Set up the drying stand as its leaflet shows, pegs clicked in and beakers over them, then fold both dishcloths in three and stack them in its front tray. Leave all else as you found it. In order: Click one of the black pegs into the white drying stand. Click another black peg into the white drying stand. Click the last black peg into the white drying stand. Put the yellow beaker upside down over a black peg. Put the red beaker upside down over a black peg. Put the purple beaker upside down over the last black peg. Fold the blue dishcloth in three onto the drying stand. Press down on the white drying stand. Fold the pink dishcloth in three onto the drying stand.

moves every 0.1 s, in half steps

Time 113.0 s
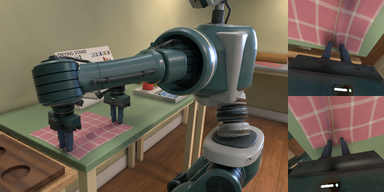C518 R473612486500600500419500559025e520540542 L437612430500600499583499444025e458534362

R502506499500502500490 L500506500501498502490
R502506499499502498490 L500506500502498499490
R500506500499502498491 L500506500500498500492
R500506500500502500492 L498506501500498500493
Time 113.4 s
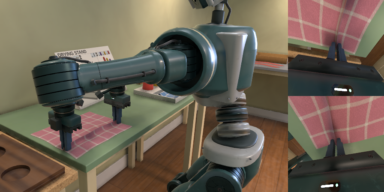C518 R473612485500600500420500560007e520540543 L437612430500600500583500445006e458534362

hold
L500506500500498500495
R498506501501502497495 L500506500500498500500
L500506500500498500500
